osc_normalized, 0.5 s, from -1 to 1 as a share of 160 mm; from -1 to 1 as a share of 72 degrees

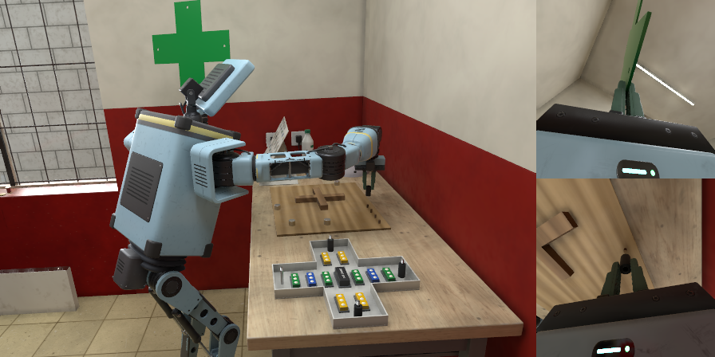R 615 -408 100, 0 0 -100, 63 -77 0, 18. L 345 343 477, 7 3 100, -87 -49 8, 4. Base. Camera -624 -1240 635, 62 72 -32, 75 -66 -5

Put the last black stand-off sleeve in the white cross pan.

[0.000, -0.001, 0.144, 0.000, 0.000, 0.000, 0.99, 0.000, 0.000, 0.000, 0.000, 0.000, 0.000, 0.99, 0.000, 0.000, 0.000]
